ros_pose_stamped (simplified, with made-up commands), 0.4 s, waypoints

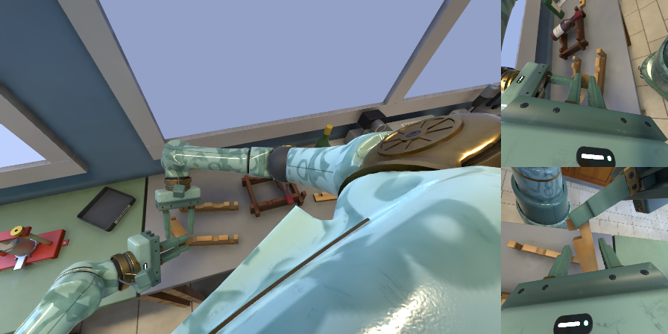R 379 -52 142, -50 52 -69, 31 86 41, 51. L 333 -42 168, -3 -82 -57, -47 52 -71, 14. Base. Head -45 52. Camera 99 -53 688, 44 -43 -79, -71 -71 0
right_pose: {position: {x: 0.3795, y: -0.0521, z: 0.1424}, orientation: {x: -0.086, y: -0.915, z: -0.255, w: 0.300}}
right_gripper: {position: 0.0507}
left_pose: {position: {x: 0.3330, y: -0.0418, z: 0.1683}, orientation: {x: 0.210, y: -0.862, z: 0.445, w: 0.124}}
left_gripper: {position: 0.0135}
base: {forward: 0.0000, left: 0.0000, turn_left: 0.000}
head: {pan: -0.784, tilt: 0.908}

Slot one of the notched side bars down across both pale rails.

right_pose: {position: {x: 0.3962, y: -0.0741, z: 0.1663}, orientation: {x: -0.078, y: -0.917, z: -0.256, w: 0.296}}
left_pose: {position: {x: 0.3322, y: -0.0434, z: 0.1698}, orientation: {x: 0.198, y: -0.868, z: 0.441, w: 0.116}}
left_gripper: {position: 0.0000}
base: {forward: 0.0003, left: 0.0001, turn_left: 0.001}
